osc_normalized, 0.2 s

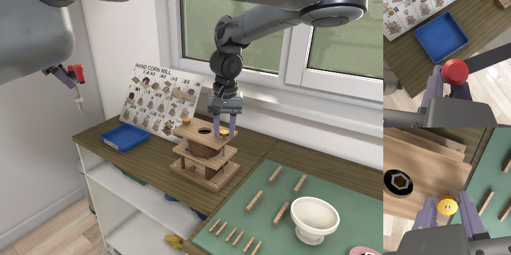R 401 -328 955, 0 -1 -100, 16 -99 1, 34. L 453 239 1044, 24 -52 -82, -91 -42 0, 15. Base. Camera -299 -462 1366, 83 28 -49, 30 -95 -3

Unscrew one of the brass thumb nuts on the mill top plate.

[-0.001, 0.000, 0.002, -0.001, 0.001, -0.637, 0.27, 0.000, 0.000, 0.000, 0.000, 0.000, 0.000, 1.00, 0.000, 0.000, 0.000]
